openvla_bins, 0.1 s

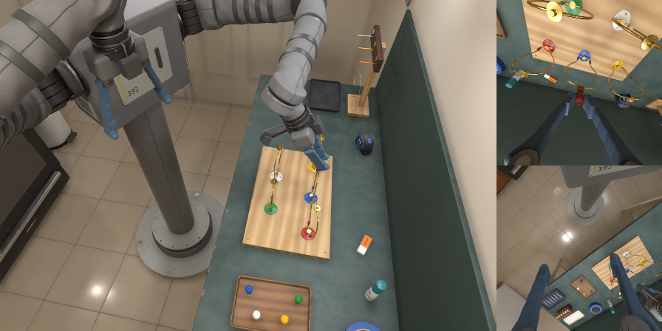R -231 -109 655, 0 61 79, 65 -60 47, 124. L 200 -11 840, 49 58 65, 9 -77 63, 18. Camera 863, 0 -61 -79

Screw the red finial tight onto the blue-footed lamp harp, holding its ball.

128 128 128 128 128 128 255 128 128 128 129 137 140 0
